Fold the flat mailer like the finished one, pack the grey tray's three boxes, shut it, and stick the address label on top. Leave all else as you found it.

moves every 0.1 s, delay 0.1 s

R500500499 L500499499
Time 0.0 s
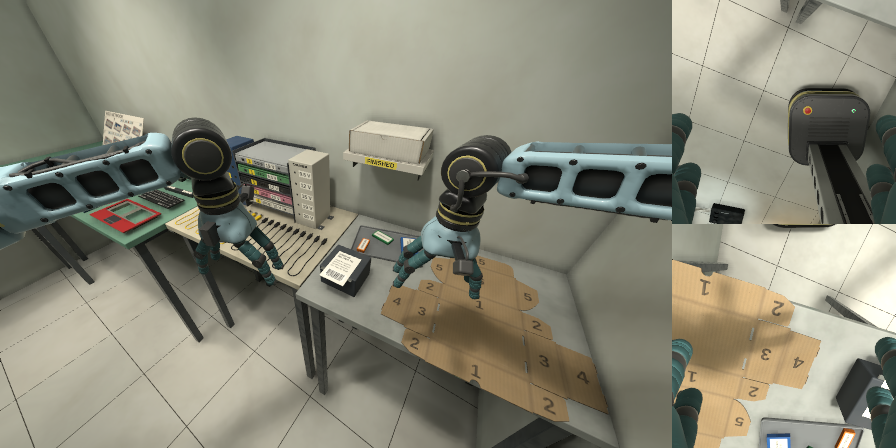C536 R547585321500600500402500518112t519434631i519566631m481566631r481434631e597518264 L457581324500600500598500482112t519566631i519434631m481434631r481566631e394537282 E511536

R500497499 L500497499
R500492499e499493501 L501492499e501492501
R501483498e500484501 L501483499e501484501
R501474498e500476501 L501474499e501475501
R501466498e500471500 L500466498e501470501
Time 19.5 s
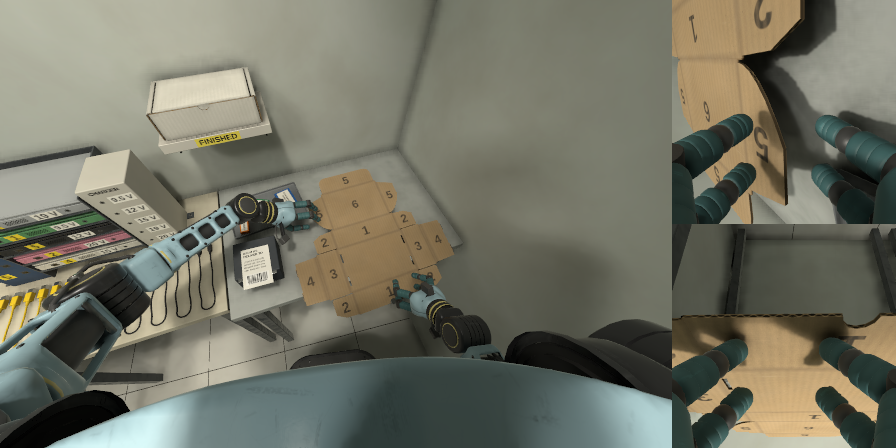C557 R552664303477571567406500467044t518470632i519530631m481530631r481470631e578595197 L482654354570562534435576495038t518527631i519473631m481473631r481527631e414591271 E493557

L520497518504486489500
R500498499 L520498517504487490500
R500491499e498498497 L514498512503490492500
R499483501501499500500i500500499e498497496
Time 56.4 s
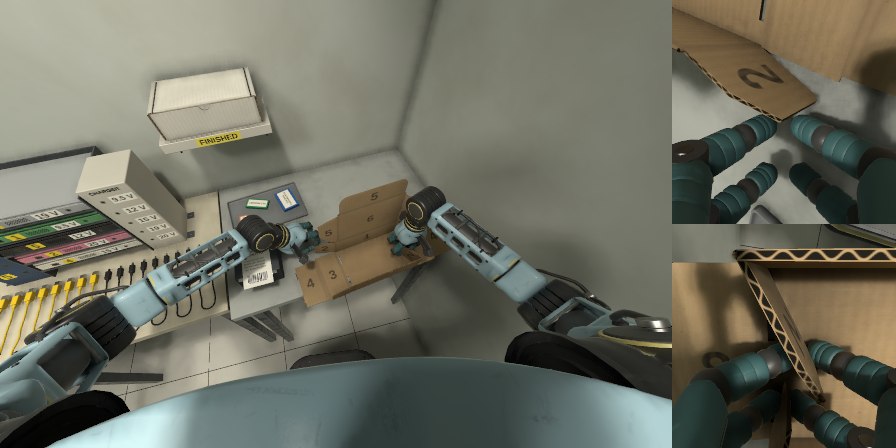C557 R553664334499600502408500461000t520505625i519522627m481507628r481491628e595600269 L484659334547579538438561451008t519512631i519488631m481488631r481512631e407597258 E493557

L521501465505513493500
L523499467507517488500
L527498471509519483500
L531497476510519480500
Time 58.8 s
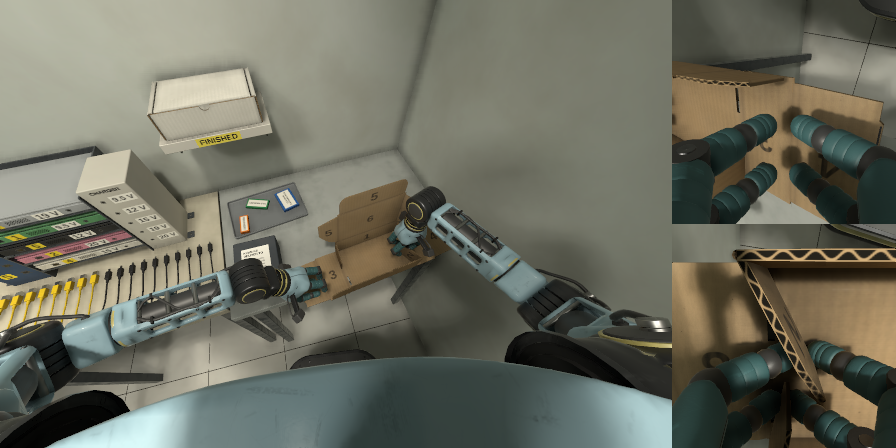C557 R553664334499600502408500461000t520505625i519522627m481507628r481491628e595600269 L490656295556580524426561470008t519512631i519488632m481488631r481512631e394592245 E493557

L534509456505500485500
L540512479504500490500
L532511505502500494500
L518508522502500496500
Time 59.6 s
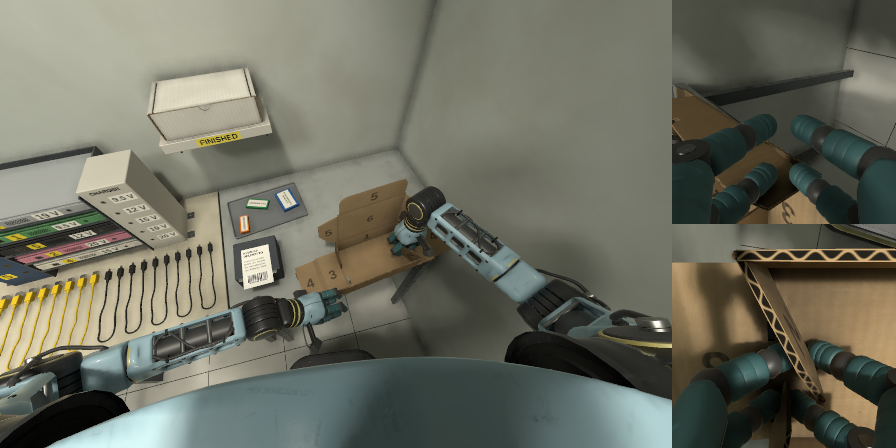C557 R553664334499600502408500461000t520505625i519522627m481507628r481491628e595600269 L502660291570566529439575475008t519512631i519488632m481488631r481512631e400598244 E493557

L500497538505500489500
L505497537505500488500
L515497534504500490500
L525498530m500499501
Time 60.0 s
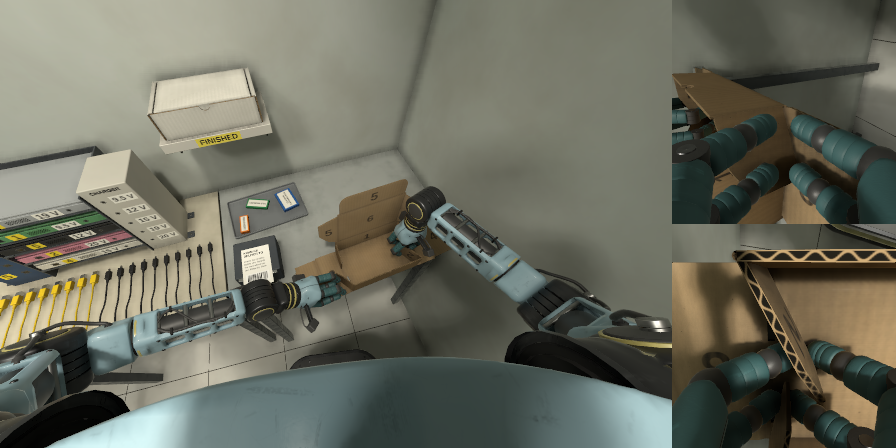C557 R553664334499600502408500461000t520505625i519522627m481507628r481491628e595600269 L503659302577556531448583479008t519512631i519488632m481489631r481512631e401595254 E493557

L534499525501500498500
L539500519499500502500m500498501
L540501513498500504500i500497501
L538502507498499505500i500496501m500500499
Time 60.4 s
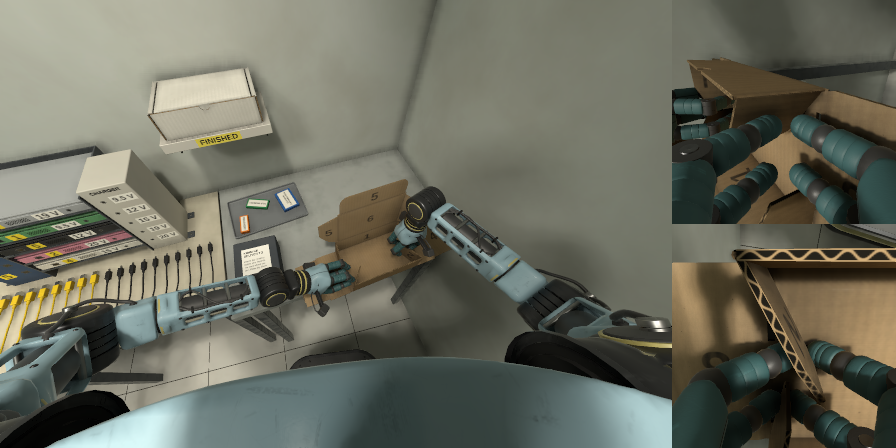C557 R553664334499600502408500461000t520505625i519522627m481507628r481491628e595600269 L512658309578553532451585480005t519512631i519491630m481488631r481512631e410598260 E493557

L527502503
L513501500i500497501
L493497497501500498500
L476492495502500495500m500500501
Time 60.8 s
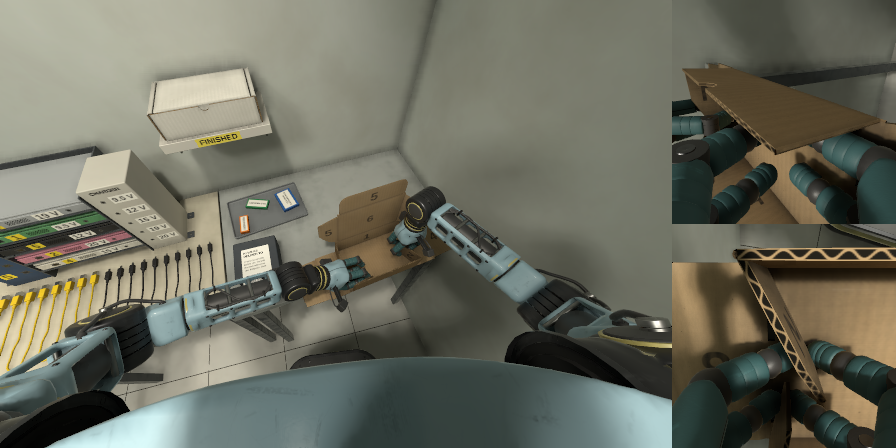C557 R553664334499600502408500461000t521505625i519522627m481507628r481491628e594600269 L520659310576557532448582478007t518512631i519488631m481488630r481512631e415601259 E493557

L463487491
L457483489501500498500i500499500
L455480485499500502500
L458479484498500505500
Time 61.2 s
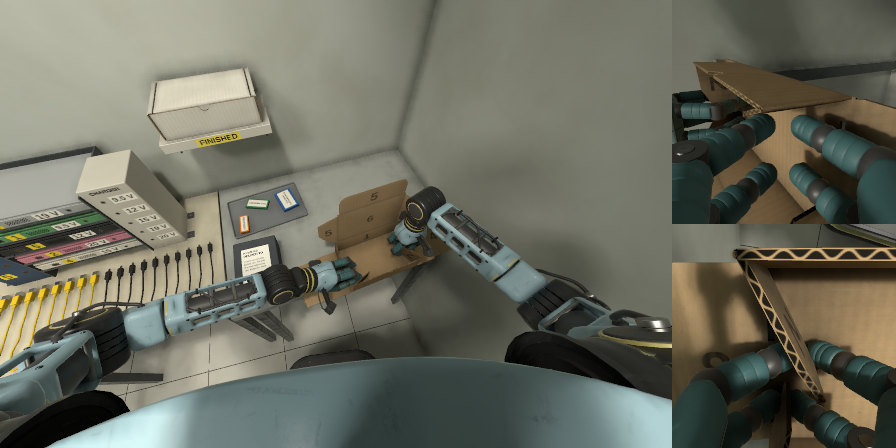C557 R553664334499600502408500461000t521505625i519522627m481507628r481491628e595600269 L510655308578553533451585480009t518512631i519487632m481488631r481512631e403596256 E493557

L469484488498500505500i500501500
hold
hold
L498499499
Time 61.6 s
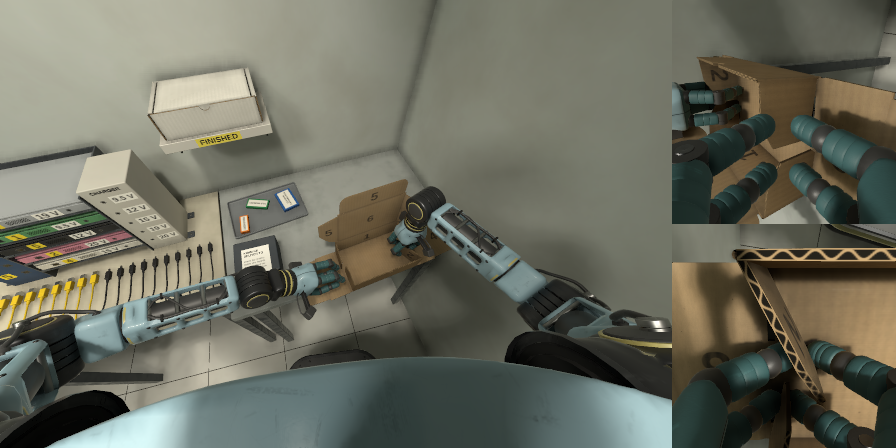C557 R553664334499600502408500461000t521505625i519522627m481507628r481491628e595600269 L500650304576557532447582478009t518512631i519487632m481488632r481512631e397591253 E493557

hold
hold
hold
L500495480500496500500t500506501i500495500m500494500r500506500
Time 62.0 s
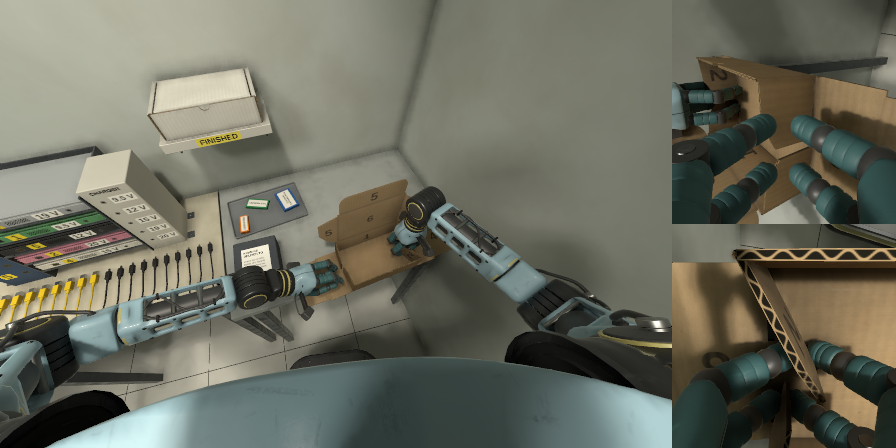C557 R553664334499600502408500461000t521505625i519522627m481507628r481491628e595600269 L500650304575558532447582478008t518512631i519487632m481488632r481512631e396591252 E493557

L499490459500491499500t500518501i500483500m500482500r500518500
L497486441500486498500t500529500i500471500m500471500r500529500
L495489437502484497500t500536499i500463499m500464499r500537499
L495507446504485495500t500533499i500463499m500464499r500537499
